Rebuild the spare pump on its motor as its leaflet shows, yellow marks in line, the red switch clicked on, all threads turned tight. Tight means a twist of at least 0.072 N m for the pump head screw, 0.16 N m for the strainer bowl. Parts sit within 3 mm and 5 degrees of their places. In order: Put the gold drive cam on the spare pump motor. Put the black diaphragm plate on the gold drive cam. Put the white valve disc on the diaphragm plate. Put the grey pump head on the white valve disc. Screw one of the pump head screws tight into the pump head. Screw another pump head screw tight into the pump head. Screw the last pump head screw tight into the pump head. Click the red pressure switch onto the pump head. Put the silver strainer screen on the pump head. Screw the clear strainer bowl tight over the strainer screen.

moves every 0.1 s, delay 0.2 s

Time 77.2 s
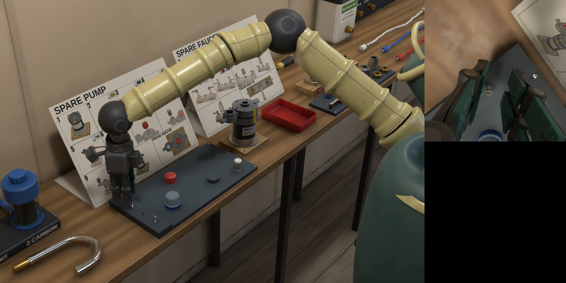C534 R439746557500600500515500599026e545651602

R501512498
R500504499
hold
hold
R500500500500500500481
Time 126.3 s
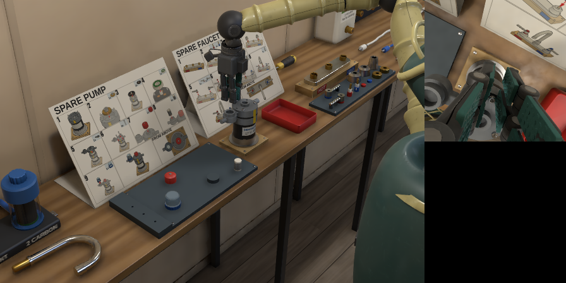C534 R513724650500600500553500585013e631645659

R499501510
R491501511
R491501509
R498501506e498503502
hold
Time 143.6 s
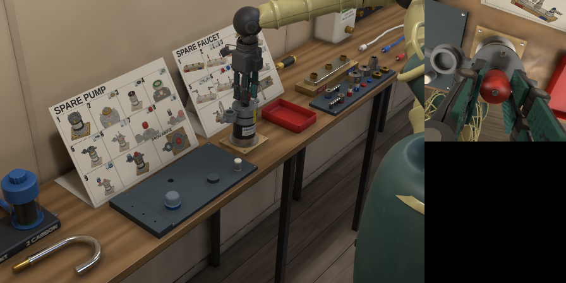C534 R524719643500600500567500574031e642642657

R500507499
R500509500
R500512500
R500512500
hold
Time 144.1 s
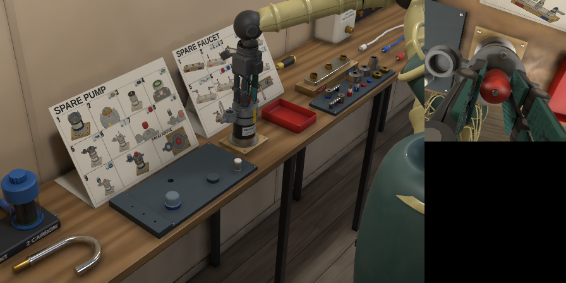C534 R524721643499600501567500574031e642642657

hold
R500508500
R500504500e499503503
R500500500e499502502
R500497500e499500500
R500496499e499499499
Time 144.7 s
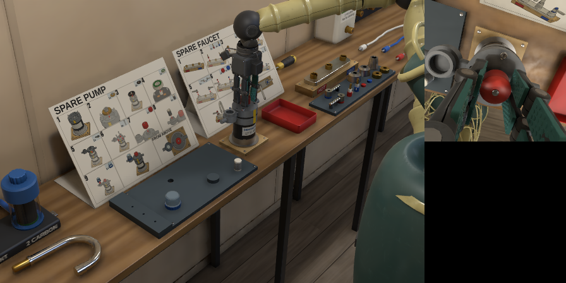C534 R524721643499600501567500574031e642643657

hold
hold
R500496499500500499512
hold
R500496499500500500500
hold
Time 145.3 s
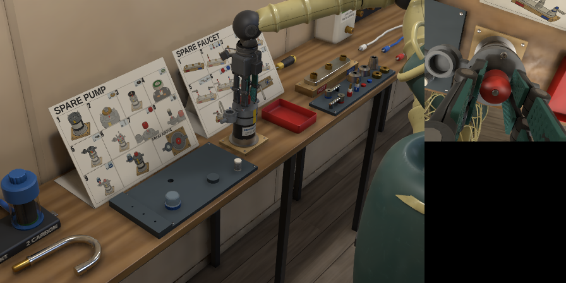C534 R524721643500600500567500574031e642643658

hold
R500501500
R500493500
R500481499
R499476491
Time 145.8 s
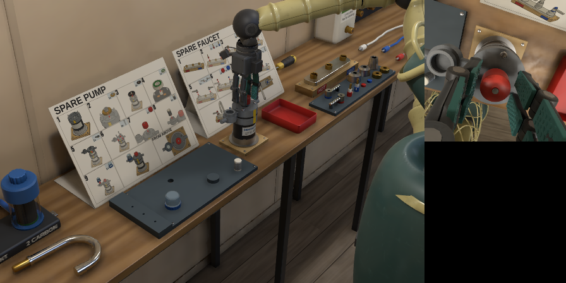C534 R524720643500600500567500574043e642642657

R497480475e495489491
R494490462e489488490
R492502454e484486488
R492512452e481487488
R493519453e479490489
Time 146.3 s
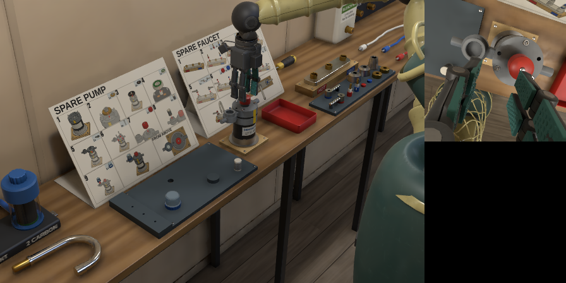C534 R522711631500600500567500574043e640637653

R494527458e478493491
R495536465e476497494
R496543472e475502498
R497547478e475505500
R498543483e477506500
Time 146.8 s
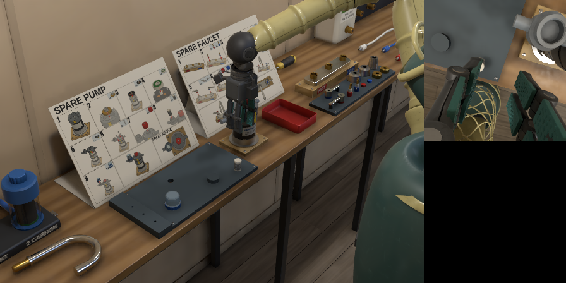C534 R519726609501600501567499574043e628632647

R498534486e481505500
R499521491
R500510496
hold
hold
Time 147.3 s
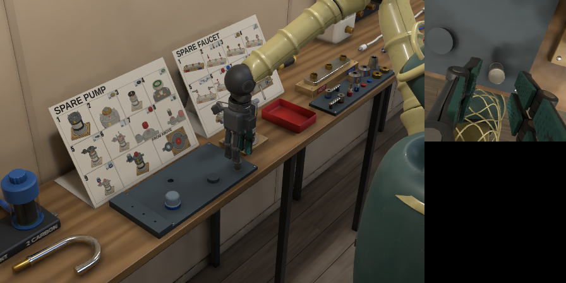C534 R518744602500600500567499574043e617634646

R499508501500500500493
R499516502
R499519502
R500516501
R500509500
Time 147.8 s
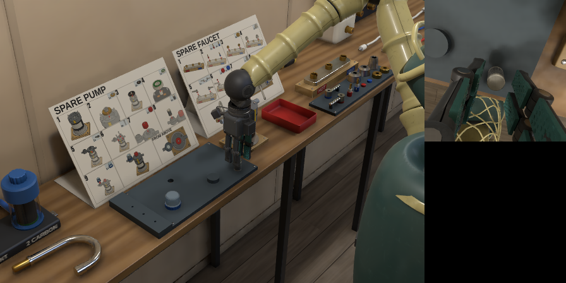C534 R517748602500600500567499574036e615634647

hold
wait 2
R500500499500500500480
Re501503504
hold
hold
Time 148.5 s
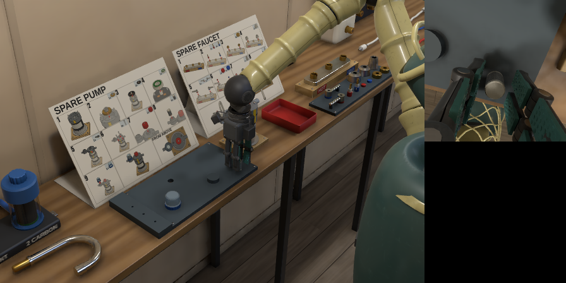C534 R517752603500600500567500574036e613635647

hold
R500500500500500500497
hold
hold
hold
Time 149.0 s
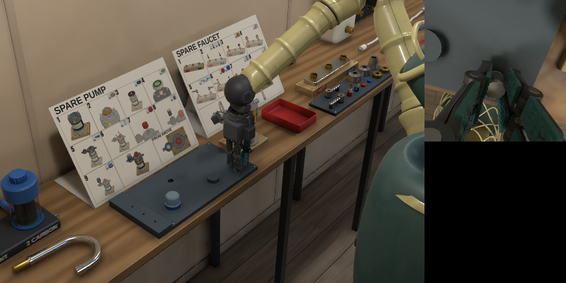C534 R517752603500600500567500574019e613636648

R500488500
R500475501
R499466505e517494499
R497462510e519496501
R496459516e519496501
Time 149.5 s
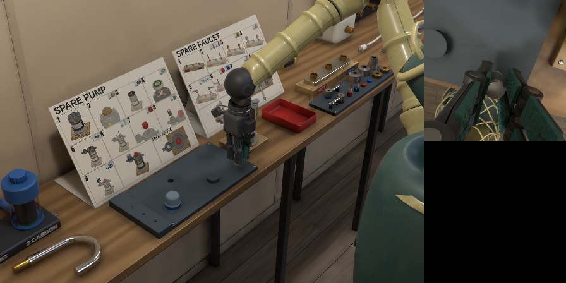C534 R517745603500600500567500574019e616635647

R496458519e518496501
R495460522e516498502
R494464527e512499502
R493473534e509503504
R492481538e506506506
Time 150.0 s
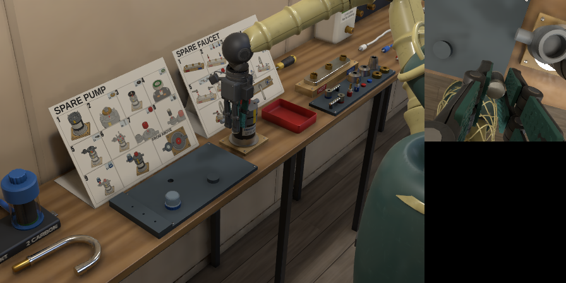C534 R515723613500600500567500574019e626633648

R493491533e502507506
R494497525
R497500513
hold
hold
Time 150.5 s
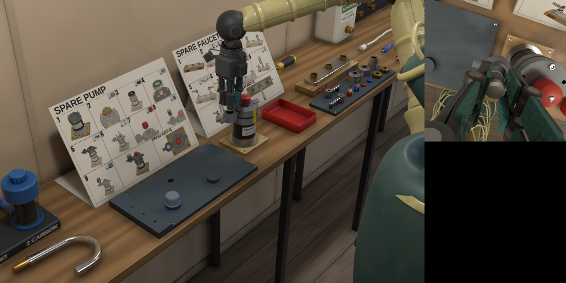C534 R512716630500600499567500574019e628636651

hold
R500504499
R500507499
R500508499
R499507500
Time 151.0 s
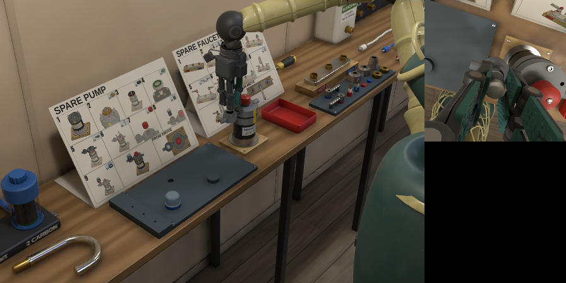C534 R512717630500600500567500574019e628636651

R500507500
R500507499
R500505499
hold
hold
